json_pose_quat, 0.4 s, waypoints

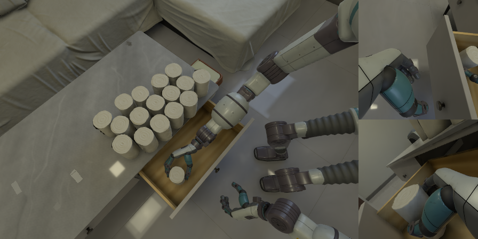R 643 51 343, 19 91 -37, 98 -20 1, 68, tips 21 14 153, 30 103 155, 6 103 154. L 408 147 402, 22 -69 -70, -55 -68 50, 60, tips 21 -17 153, 30 -98 154, 6 -98 154. Camera 604 155 1317, 2 -39 -92, -100 4 -4
{"right": {"position": [0.643, 0.051, 0.343], "rotation": [0.350, -0.640, -0.525, -0.438], "gripper": 0.068, "thumb": [0.021, 0.014, 0.153], "index": [0.030, 0.103, 0.155], "middle": [0.006, 0.103, 0.154]}, "left": {"position": [0.408, 0.147, 0.402], "rotation": [0.331, 0.892, -0.230, 0.206], "gripper": 0.060, "thumb": [0.021, -0.017, 0.153], "index": [0.030, -0.098, 0.154], "middle": [0.006, -0.098, 0.154]}}

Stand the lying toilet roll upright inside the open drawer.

{"right": {"position": [0.643, 0.050, 0.327], "rotation": [0.349, -0.641, -0.525, -0.437], "gripper": 0.053, "thumb": [0.024, 0.048, 0.148], "index": [0.029, 0.084, 0.153], "middle": [0.006, 0.090, 0.152]}, "left": {"position": [0.408, 0.147, 0.401], "thumb": [0.022, -0.018, 0.152]}}
